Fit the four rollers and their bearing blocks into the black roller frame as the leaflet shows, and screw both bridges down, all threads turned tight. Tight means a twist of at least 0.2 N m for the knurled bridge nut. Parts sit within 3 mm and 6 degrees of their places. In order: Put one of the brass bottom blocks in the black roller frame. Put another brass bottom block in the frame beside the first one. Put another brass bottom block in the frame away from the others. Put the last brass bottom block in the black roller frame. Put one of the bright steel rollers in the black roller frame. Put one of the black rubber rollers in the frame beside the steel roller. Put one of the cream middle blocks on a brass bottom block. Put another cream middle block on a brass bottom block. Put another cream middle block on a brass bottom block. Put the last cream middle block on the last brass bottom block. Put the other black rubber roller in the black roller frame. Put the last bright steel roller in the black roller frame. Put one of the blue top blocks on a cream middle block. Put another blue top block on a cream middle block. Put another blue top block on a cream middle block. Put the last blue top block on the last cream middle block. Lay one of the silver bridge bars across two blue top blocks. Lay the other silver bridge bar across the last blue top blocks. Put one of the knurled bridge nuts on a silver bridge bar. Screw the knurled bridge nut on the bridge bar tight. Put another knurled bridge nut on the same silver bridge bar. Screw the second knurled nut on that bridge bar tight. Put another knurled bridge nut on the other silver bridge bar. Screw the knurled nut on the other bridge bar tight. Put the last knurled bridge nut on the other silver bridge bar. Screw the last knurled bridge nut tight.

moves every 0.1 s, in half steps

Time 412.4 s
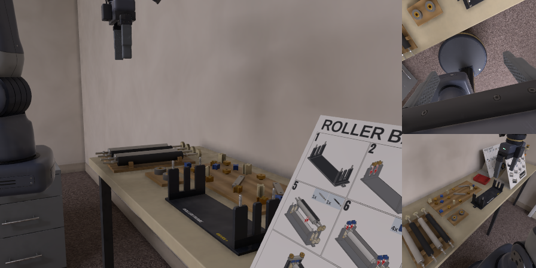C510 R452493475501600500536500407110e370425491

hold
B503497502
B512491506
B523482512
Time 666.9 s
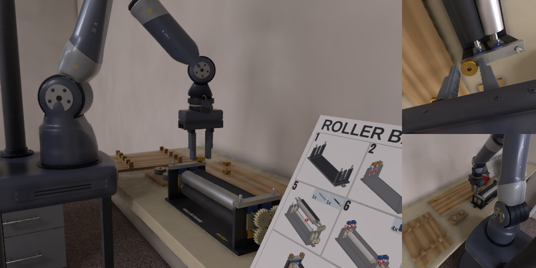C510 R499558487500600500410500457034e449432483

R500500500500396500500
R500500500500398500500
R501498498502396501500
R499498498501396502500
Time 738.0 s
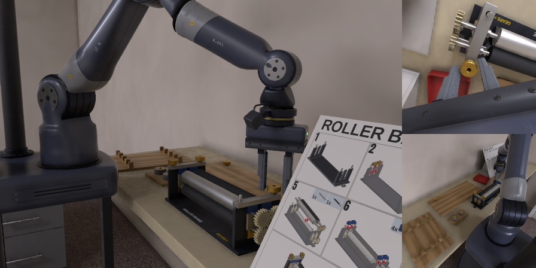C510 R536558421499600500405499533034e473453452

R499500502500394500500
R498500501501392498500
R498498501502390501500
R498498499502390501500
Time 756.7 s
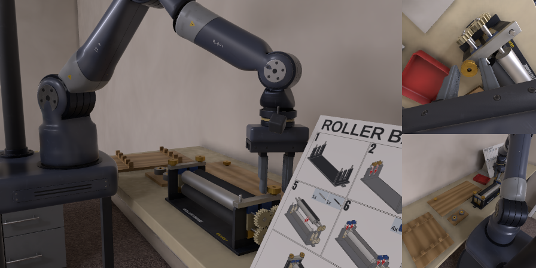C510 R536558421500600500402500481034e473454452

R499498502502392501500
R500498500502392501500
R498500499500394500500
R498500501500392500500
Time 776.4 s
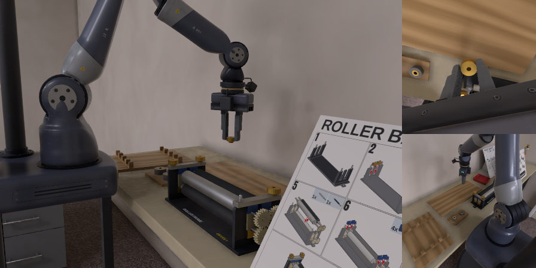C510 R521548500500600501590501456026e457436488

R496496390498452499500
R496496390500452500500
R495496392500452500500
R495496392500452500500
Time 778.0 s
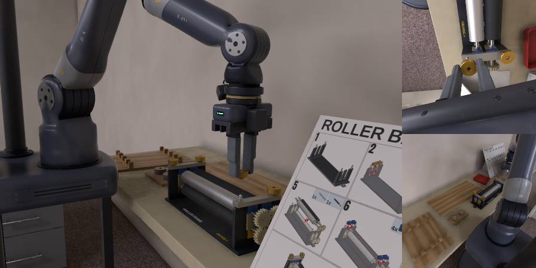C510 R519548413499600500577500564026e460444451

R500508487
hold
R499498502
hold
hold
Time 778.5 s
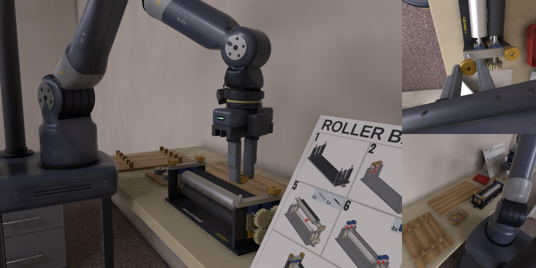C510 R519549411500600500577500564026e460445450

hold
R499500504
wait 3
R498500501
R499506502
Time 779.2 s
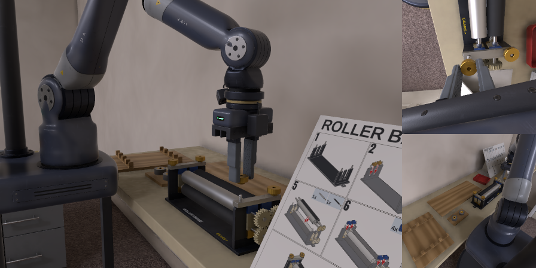C510 R519549411500600500577500564026e460445450

R499510502501500498500
R499510502
R498508501
R498508501
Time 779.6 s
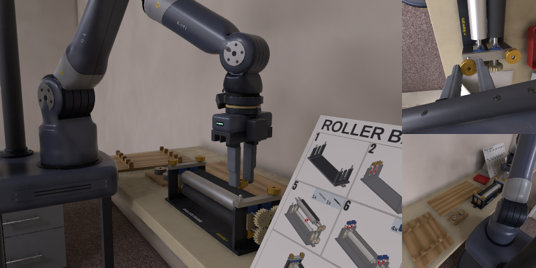C510 R519551411500600501577499564026e461445449

R500508500
R500508500
R499508502
R498510501
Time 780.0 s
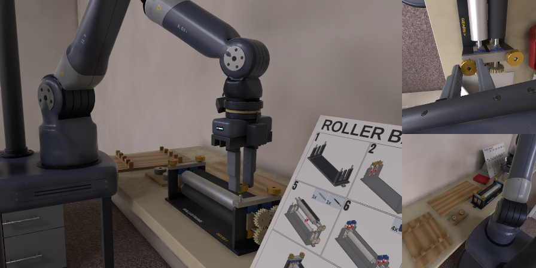C510 R519554411500600501577499564026e462446449

R498510499
R500508500
R499506502
R499508502
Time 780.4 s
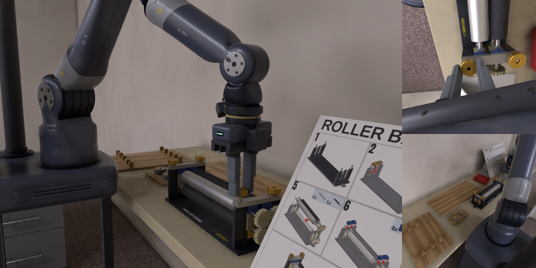C510 R519556411500600501577499564026e462447448

R498508501
R500506500
hold
hold
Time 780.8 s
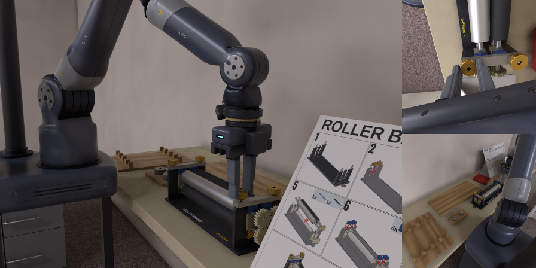C510 R519557411500600500577500564026e463447448

R499504502500516500500
R499504502500536500500
R499504502500564500500
R499504502500590500500
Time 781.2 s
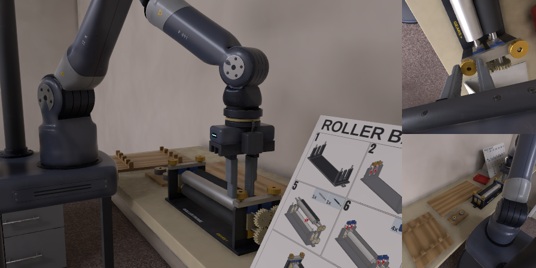C510 R519557411500600500595499533026e463447448

R499504502500600500500
R499504502499602502500
R499504502499602502500
R499504502500604500500
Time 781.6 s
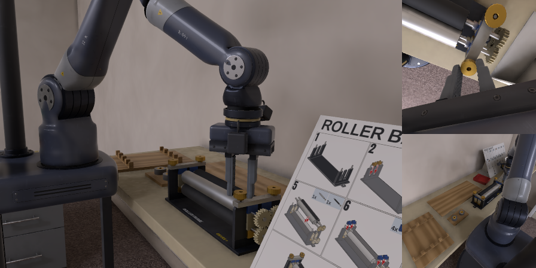C510 R519557411500600500591500458026e463447448

R499504502500604500500
R499504502500604500500
R499504502500604500500
R500504500500604500500
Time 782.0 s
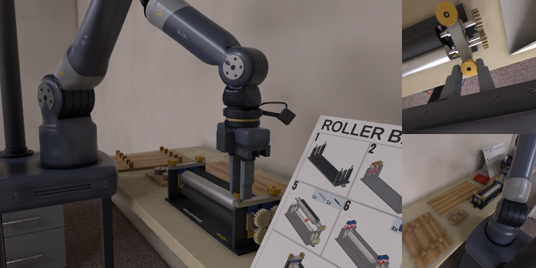C510 R519557411501600500535500406026e463447448

R500504500500602500500
R500504500500604500500
R500504500500602500500
R500504500500602500500
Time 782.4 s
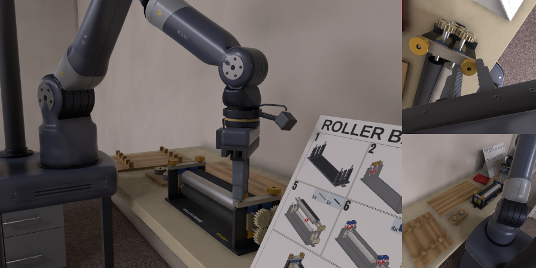C510 R519557411501600500459500409026e463447448

R500504500500602500500
R500504500500602500500
R500504500499604502500
R500504500499602502500
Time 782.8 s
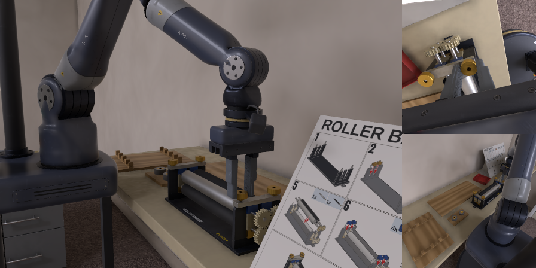C510 R519557411500600500407500464026e463447448

R500504500500604500500
R500504500500604500500
R500504500500604500500
R500502500500604500500
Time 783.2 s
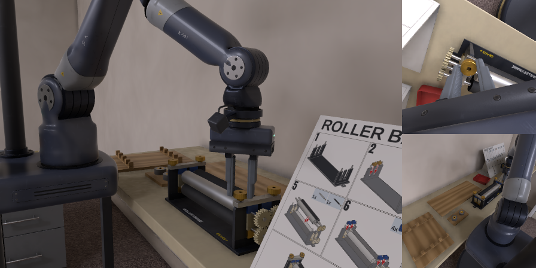C510 R519557411500600500408500540026e463447448

R500502500500602500500
R500502500500602500500
R500502500500604500500
R500502500499596502500
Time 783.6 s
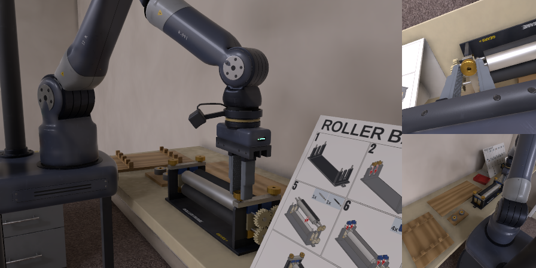C510 R519557411501600500461500592026e463447448

R498502499499560502500
R500502500500522500500
hold
hold
R500498500
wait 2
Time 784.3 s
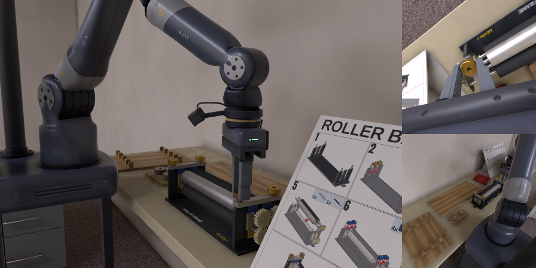C510 R519557411500600500478500598026e463447448

hold
R500500500500486500510
R498502499500466500508
R498502501500436500500
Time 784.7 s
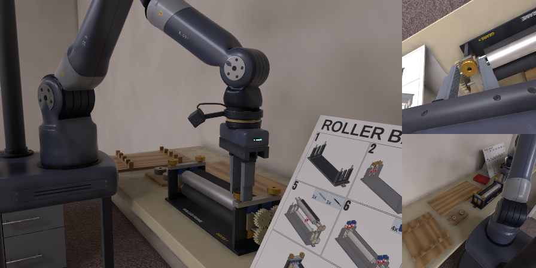C510 R519557411500600500460500592034e463448448

R498502501501410498500
R499500502501398498500
R499498502500396500500
R499498502500396500500
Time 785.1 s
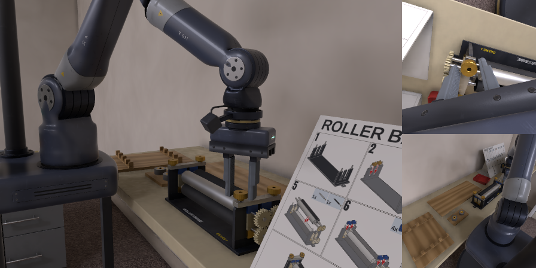C510 R519557411500600500408500539034e463447448

R500500500500398500500
R498500499500398500500
R498500501500396500500
R498498501500396500500
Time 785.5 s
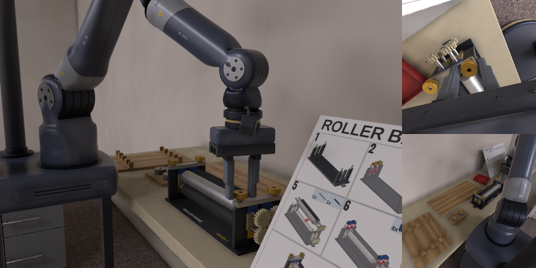C510 R519558411500600500408500462034e463448448

R499498502500396500500
R500498500500398500500
R500500500500398500500
R498500501502398501500
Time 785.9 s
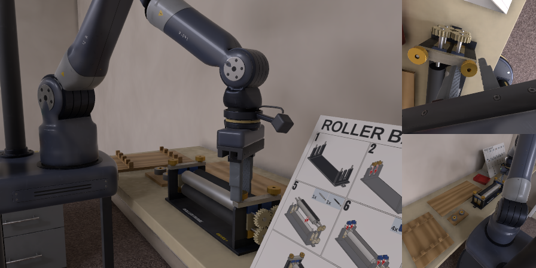C510 R519558411500600500461500408034e463447448

R499500502502398501500
R500498500501396498500
R500498500501396498500
R498498501500396500500
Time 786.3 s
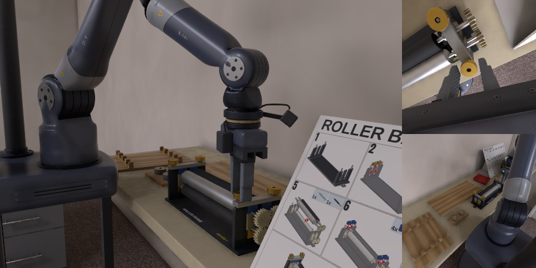C510 R519557411500600501538500408034e463448448

R498500501500398500500
R500500500500398500500
R500500500500398500500
R499498502501398498500
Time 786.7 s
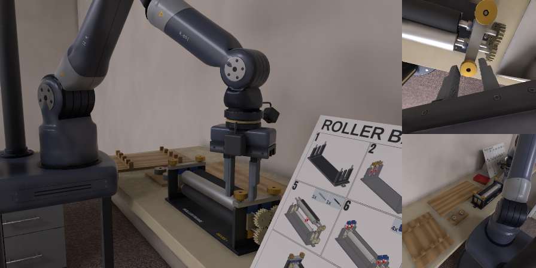C510 R519558411500600500592500461034e463448448

R498498501501396498500
R498498499500396500500
R500500500500398500500
R499500502501396498500
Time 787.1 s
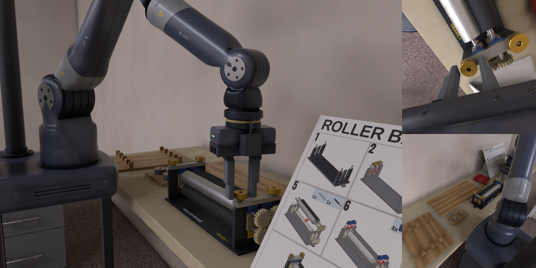C510 R519558411500600500596500528034e463448448

R499498502501404498500
R500498500500440500500
hold
hold
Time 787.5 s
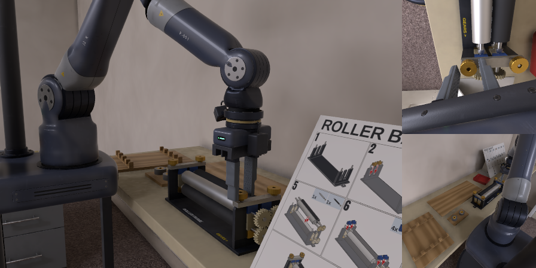C510 R519558411500600500573500568034e463448448

hold
R498500501500516500482
R498500501498536499500
R498500501498564499500
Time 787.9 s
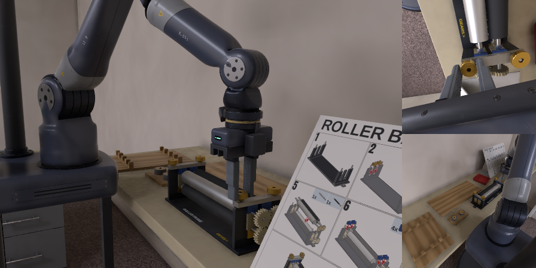C510 R519558411500600500585500553026e463448448

R499500502500590500500
R499500502500602500500
R499500502500604500500
R499500502500604500500
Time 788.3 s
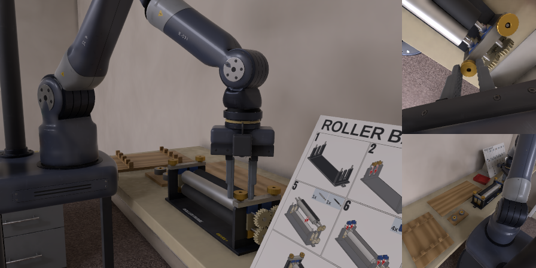C510 R519558411500600500598500480026e463448448

R500500500500604500500
R500498500500604500500
R500498500500604500500
R500498500500602500500
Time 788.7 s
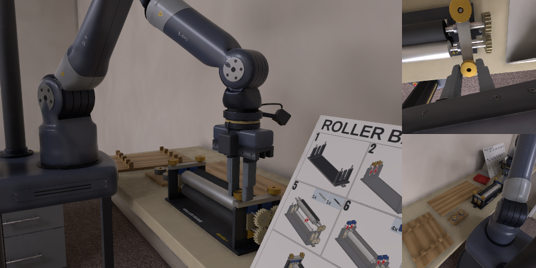C510 R519558411500600500555500416026e463448448

R500498500500602500500
R500498500500602500500
R500498500500604500500
R500498500500604500500
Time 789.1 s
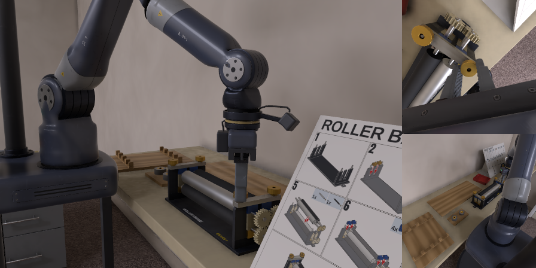C510 R519558411500600500480500402026e463448448

R500498500500604500500
R500498500500602500500
R500498500500604500500
R500498500500604500500
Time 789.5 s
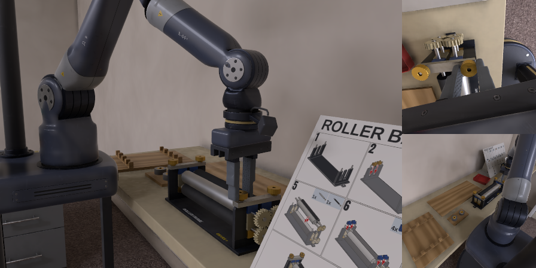C510 R519558411500600500417501445026e463448448

R500498500500604500500
R500498500499604502500
R500498500499602502500
R500498500498604499500
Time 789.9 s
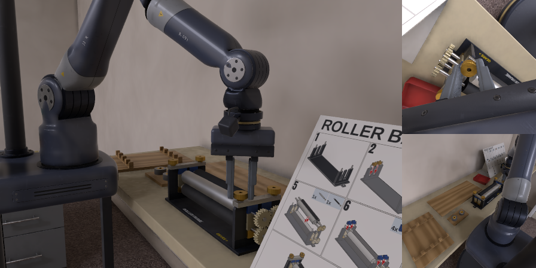C510 R519558411500600501402500520026e463448448

R500498500498604499500
R500498500500604500500
R500498500500604500500
R500498500500604500500
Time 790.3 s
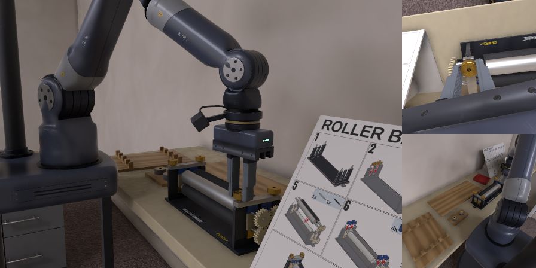C510 R519558411500600500445500584026e463448448

R500498500500596500500
R500498500500560500500
hold
hold
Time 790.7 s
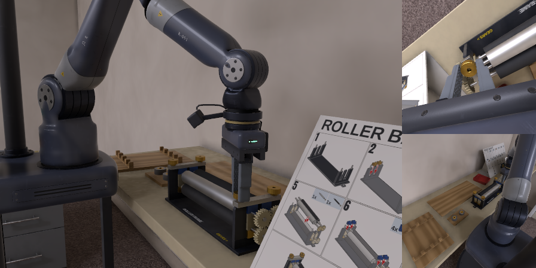C510 R519558411501600500479500598026e463448448

hold
R500498500500484500510
R500498500500464500508
R500498500500434500500
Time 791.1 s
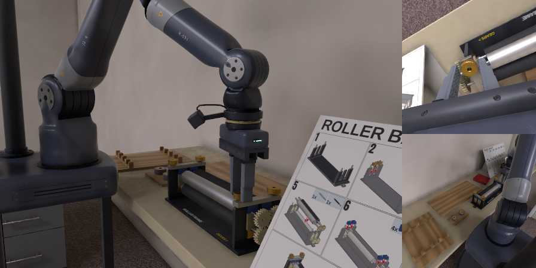C510 R519558411501600500461500592034e463448448

R498500501500410500500
R498500501500398500500
R498498501500396500500
R499498502500396500500
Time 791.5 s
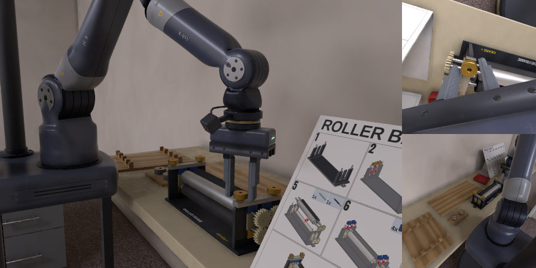C510 R519558411500600500408500539034e463448448

R499500502500396500500
R499500502500396500500
R498498501500400500500
R498498499500398500500
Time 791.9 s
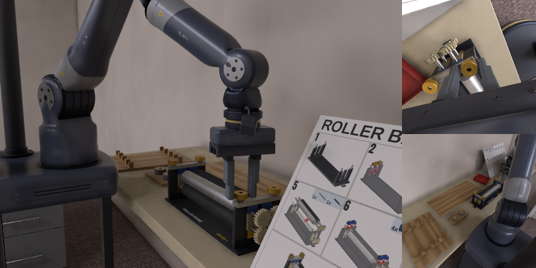C510 R519558411500600500407500462034e463448448

R500500500502398501500
R499500502502398501500
R499498502501398498500
R498498499501396498500
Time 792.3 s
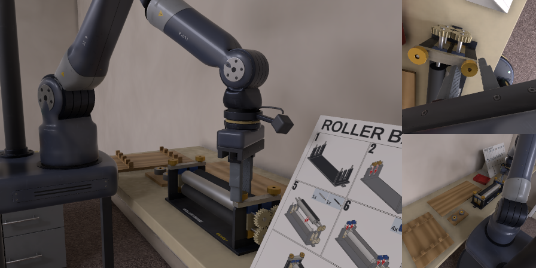C510 R519558411501600500461501408034e463448448

R498498499500396500500
R499500502500396500500
R499500502500398500500
R500500500500396500500
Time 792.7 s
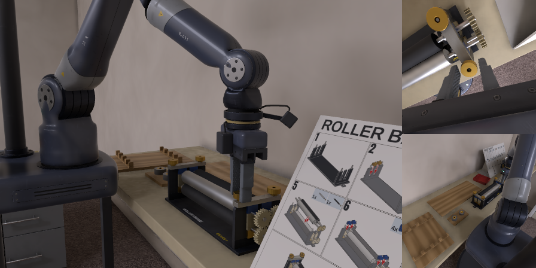C510 R519558411500600500538500407034e463448448

R500498500500398500500
R498498501501398498500
R498498501501398498500
R500498500500396500500
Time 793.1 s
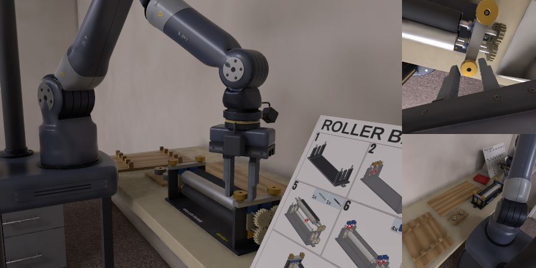C510 R519558411500600500592500461034e463448448

R500500500500396500500
R499500502500396500500
R498498501501398498500
R499498502501398498500
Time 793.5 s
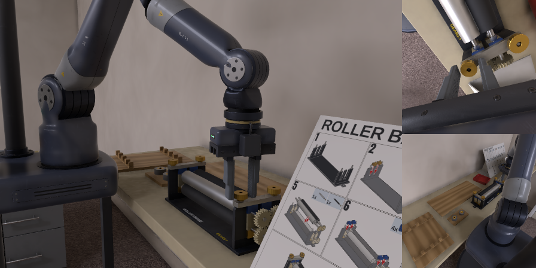C510 R519558411500600501593500538034e463448448

R498500499500404500500
R500500500500440500500
hold
hold
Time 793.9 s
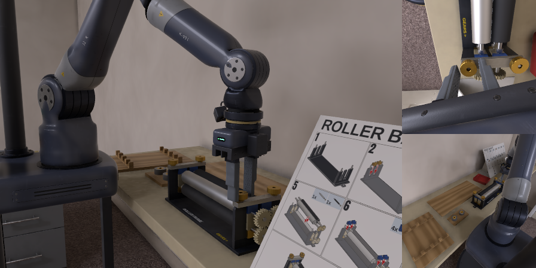C510 R519558411500600500573500568034e463448448

R498498501500500500500
hold
R499498502500502500483
R500500500498516499500
R500500500498534499500
R499502502500564500500
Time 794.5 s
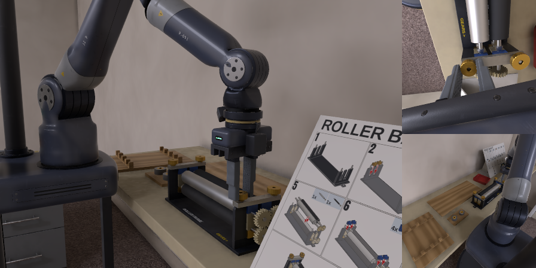C510 R519558411500600500581500558026e463448448

R499502502500590500500
R499502502500602500500
R499500502500602500500
R499500502500604500500
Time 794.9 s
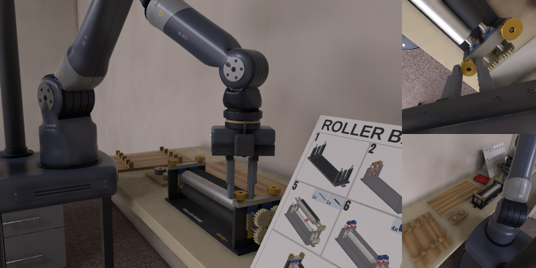C510 R519558411500600500600500490026e463448448

R499500502500604500500
R499500502500602500500
R499500502500606500500
R499500502500604500500
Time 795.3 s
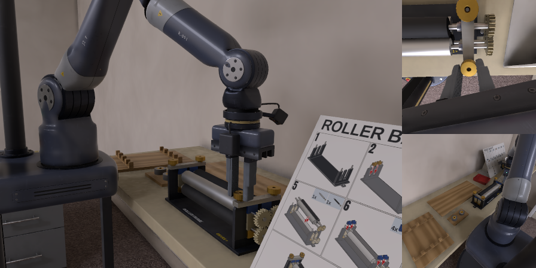C510 R519558411500600500563500422026e463448448

R499500502500602500500
R500500500500602500500
R500500500500604500500
R500500500500604500500
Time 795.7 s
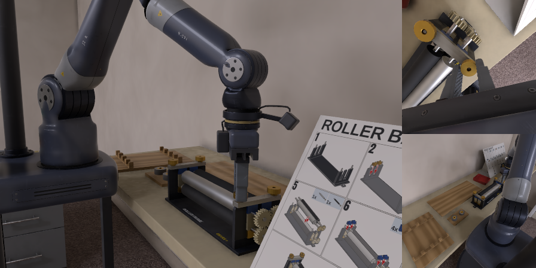C510 R519558411501600500489500401026e463447448

R500500500500602500500
R500500500500604500500
R500500500500602500500
R500500500500602500500
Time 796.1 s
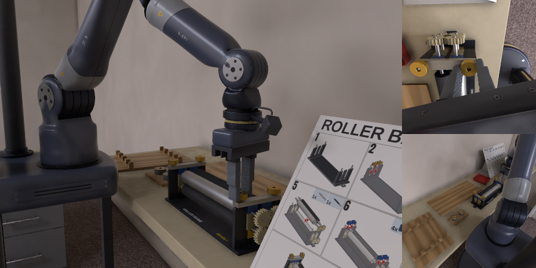C510 R519558412501600500423501436026e463447448

R500500500500604500500
R500500500500604500500
R500500500500604500500
R500500500499602502500
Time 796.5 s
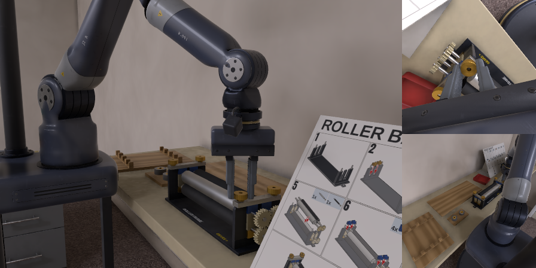C510 R519558412501600500400501510026e463448448

R500500500499604502500
R500500500500604500500
R498500499500604500500
R498500499500604500500
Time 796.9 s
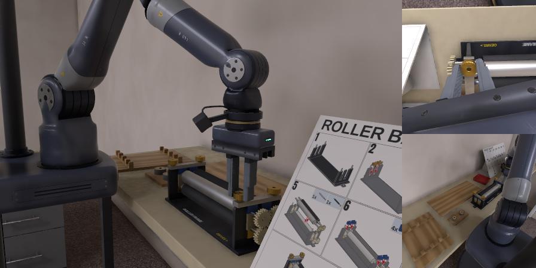C510 R519558411500600500437500578026e463448448

R498500499500596500500
R498500499500558500500
R498500499500520500500
hold
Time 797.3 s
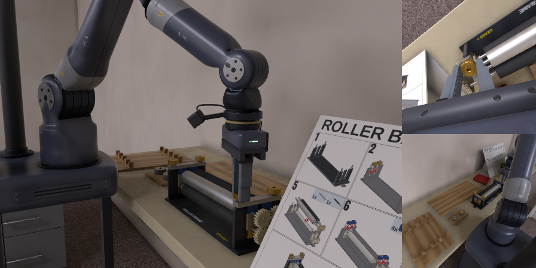C510 R519558411501600500479500598026e463448448

hold
R498500499500482500510
R498500499500462500509
R498500499500436500500
